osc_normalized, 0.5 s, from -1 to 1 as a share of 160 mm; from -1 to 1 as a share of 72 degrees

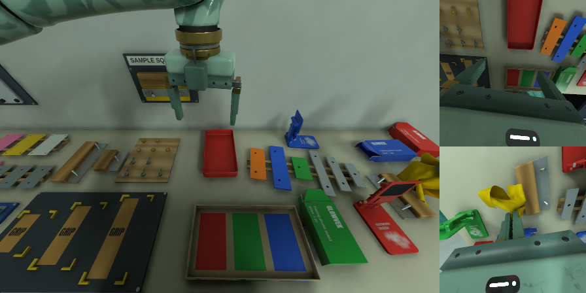R 446 -591 925, -5 -2 -100, 3 100 -2, 4. L 486 35 1056, 0 0 -100, -15 -99 0, 110. Base. Camera 210 0 1237, 71 1 -71, 1 -100 0

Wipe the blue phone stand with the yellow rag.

[0.450, 0.308, -0.010, -0.001, 0.017, -0.745, 0.90, 0.000, 0.000, 0.000, 0.000, 0.000, 0.000, -1.00, 0.000, 0.000, 0.000]
